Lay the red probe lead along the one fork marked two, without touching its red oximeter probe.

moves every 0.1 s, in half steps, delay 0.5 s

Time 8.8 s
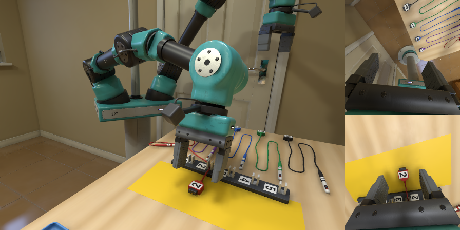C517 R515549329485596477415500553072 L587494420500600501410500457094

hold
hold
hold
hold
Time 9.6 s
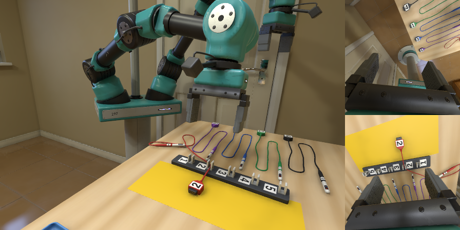C517 R523533342490598485415500553088 L587494420500600501410500457094

hold
hold
hold
hold
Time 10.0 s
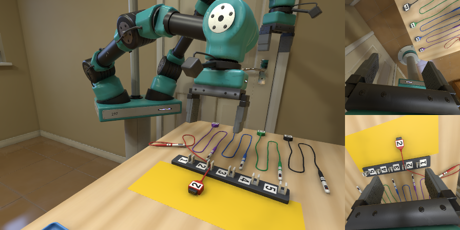C517 R523533342490598485415500553088 L587494420500600501410500457094

done
